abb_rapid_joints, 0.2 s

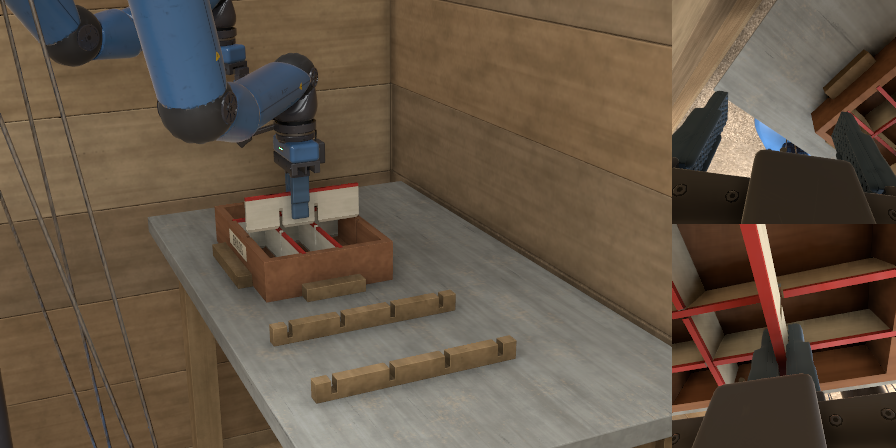R joints -18 12 81 0 -93 48, 486 -83 102, -1 -1 -100, -50 -86 1, 10. L joints -2 29 76 0 -105 2, 604 200 216, 0 0 -100, 0 -100 0, 94. Torso joints 831. Base. Camera -614 -1040 601, 74 59 -34, 62 -79 -2
T_ROB_R: MoveAbsJ [-18.2,11.8,81.1,-0.3,-93.4,48.4], vmax, fine, tool0;
T_ROB_R: g_MoveTo 9.5;
T_ROB_L: MoveAbsJ [-1.8,28.9,75.8,0.0,-104.7,1.7], vmax, fine, tool0;
T_ROB_L: g_MoveTo 94.0;
Set_torso [830.6];
Set_base [0.0,0.0,0.0];

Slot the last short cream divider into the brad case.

T_ROB_R: MoveAbsJ [-18.1,11.8,81.0,-0.3,-93.4,48.3], vmax, fine, tool0;
T_ROB_R: g_MoveTo 0.0;
T_ROB_L: MoveAbsJ [-1.7,28.9,75.7,0.0,-104.7,1.7], vmax, fine, tool0;
